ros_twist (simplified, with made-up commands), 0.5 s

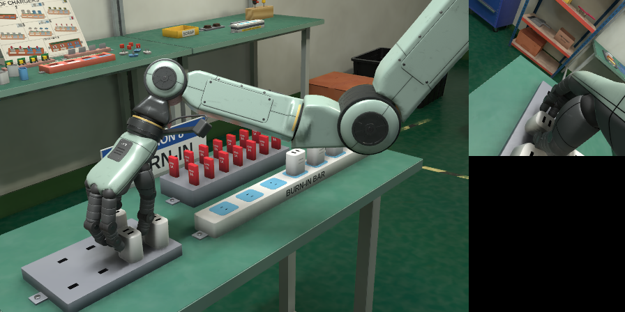R 641 306 70, 0 0 -100, 32 95 0, 37, tips 20 28 149, 31 84 150, 8 84 150, -13 48 80. Camera 119 976 540, 40 -84 -38, -91 -42 -3

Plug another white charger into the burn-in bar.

twist: {linear: {x: 0.000, y: 0.001, z: -0.001}, angular: {x: 0.00, y: 0.00, z: 0.00}}
gripper: {position: 0.026}
thumb: {thumb_x: 0.000, thumb_y: 0.010, thumb_z: 0.000}
index: {index_x: 0.000, index_y: -0.014, index_z: 0.000}
middle: {middle_x: 0.000, middle_y: -0.008, middle_z: 0.000}
ring: {ring_x: 0.000, ring_y: 0.000, ring_z: 0.000}
